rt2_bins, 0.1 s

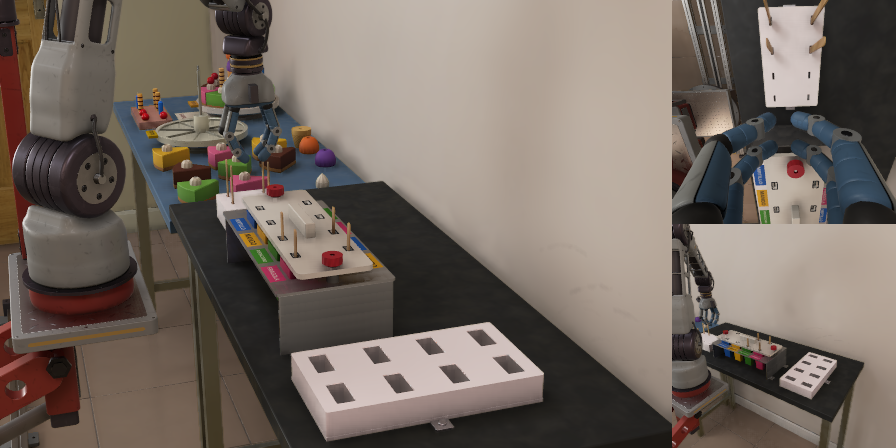R 617 245 177, 1 0 -100, 100 0 1, 16, tips 18 -16 146, 18 16 147, -18 16 146, -18 -16 147. Camera 223 -1509 698, 28 89 -35, 95 -31 -1

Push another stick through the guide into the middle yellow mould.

0 125 145 125 128 128 128 224 128 128 128 128 128 128 128 128 128 128 128 128
